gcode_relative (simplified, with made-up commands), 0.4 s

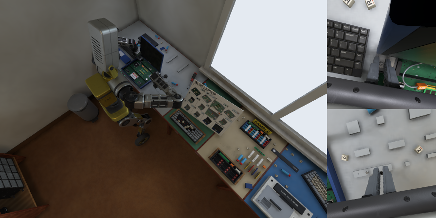R 359 -101 75, 21 2 -98, 7 -100 0, 8. L 428 358 36, 21 2 -98, 7 -100 -1, 12. Base. Camera -53 -726 1268, 23 34 -91, 79 -61 -2

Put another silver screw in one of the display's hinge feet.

T1 G91 G1 X45.9 Y85.0 Z10.6 A0.1 B0.2 C0.0 S7.1
T2 G91 G1 X0.0 Y0.1 Z4.7 A0.0 B0.0 C0.0 S11.8
